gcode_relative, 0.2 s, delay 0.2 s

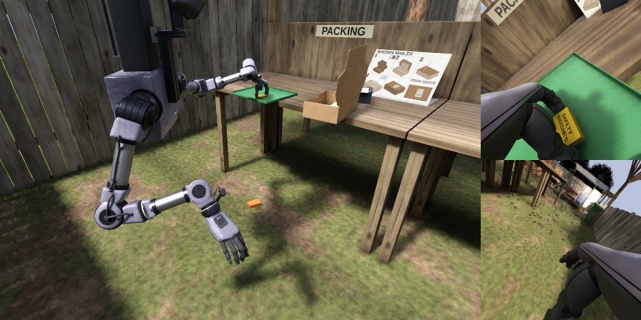R 361 -408 648, 7 1 -100, 74 -67 5, 96, tips 15 -12 123, 26 105 124, 5 106 125, -16 106 122, -40 102 103. L 473 688 868, -2 1 -100, -69 -72 1, 72, tips 15 -2 124, 24 -87 125, 5 -91 125, -11 -40 66, -27 -38 60. Base. Camera 447 -1046 1332, -6 88 -48, 100 6 -3

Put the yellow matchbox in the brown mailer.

T2 G91 G1 X0.0 Y0.0 Z0.0 A0.0 B0.0 C0.0 S67.2
T2 M100 (thumb) -0.2 -4.5 0.0
T2 M100 (index) -0.5 6.6 0.3
T2 M100 (middle) 0.0 4.3 0.4
